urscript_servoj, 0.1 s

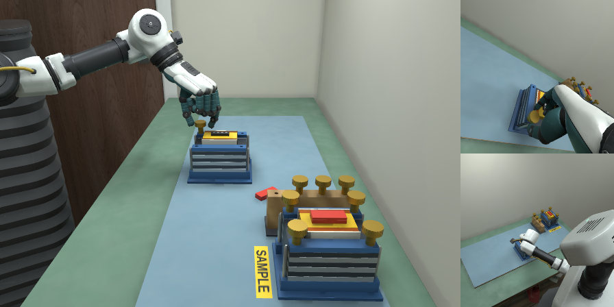R joints 4 24 101 -3 -79 49, 441 -428 120, 0 0 -100, 70 -71 0, 19, tips 15 23 124, 15 71 125, 6 43 74, -10 40 66, -22 39 60. Torso joints 449. Base. Camera 128 -1157 398, 43 80 -41, 88 -47 -1
servoj([0.0618, 0.4273, 1.7657, -0.0515, -1.3832, 0.8596])
rq_move(203)
set_thumb([0.015, 0.023, 0.124])
set_index([0.015, 0.071, 0.125])
set_middle([0.006, 0.043, 0.074])
set_ring([-0.010, 0.040, 0.066])
set_little([-0.022, 0.039, 0.060])
set_torso([0.449])
set_base([0.000, 0.000, 0.0000])

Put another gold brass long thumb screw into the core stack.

servoj([0.0694, 0.4454, 1.7953, -0.0341, -1.4217, 0.8625])
rq_move(196)
set_thumb([0.015, 0.021, 0.124])
set_index([0.015, 0.072, 0.125])
set_base([0.000, 0.000, 0.0001])
